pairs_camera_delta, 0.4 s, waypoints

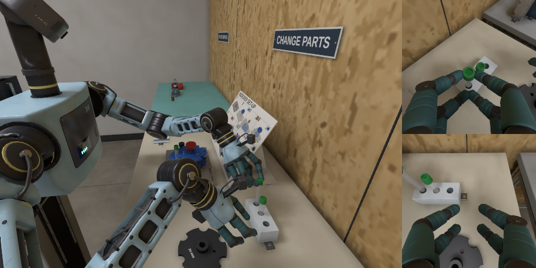R 100 223 493, 65 64 41, 13 44 -89, 28, tips 18 -22 131, 19 22 131, -19 21 131, -19 -22 131. L 158 142 623, 53 84 -10, -66 34 -67, 14, tips 19 14 131, 19 -15 131, -19 -6 130, -19 5 131. Base. Camera 1378, -1 -90 -44

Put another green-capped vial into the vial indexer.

R: position x=+0 y=+0 z=+0 grip=-1 index index_x=+0 index_y=+0 index_z=+0 middle middle_x=+0 middle_y=+0 middle_z=+0 ring ring_x=+0 ring_y=+0 ring_z=+0 | L: position x=-14 y=-77 z=-20 rotation rx=+0.1 ry=+1.1 rz=+0.7 grip=-14 thumb thumb_x=+0 thumb_y=-13 thumb_z=-5 index index_x=+0 index_y=+20 index_z=-9 middle middle_x=+0 middle_y=+17 middle_z=-9 ring ring_x=+0 ring_y=-18 ring_z=-10 | base forward=+0 left=+0 turn_left=+0.0
